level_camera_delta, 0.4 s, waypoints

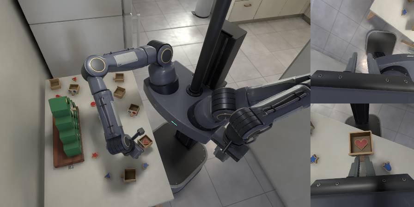R -18 948 445, 34 87 36, 70 2 -72, 13. L 288 718 316, 0 100 0, -68 0 73, 25. Base. Camera 1012, 5 80 60, 100 -7 0

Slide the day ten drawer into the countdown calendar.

R490479506509541505495 L500500500 B500500500
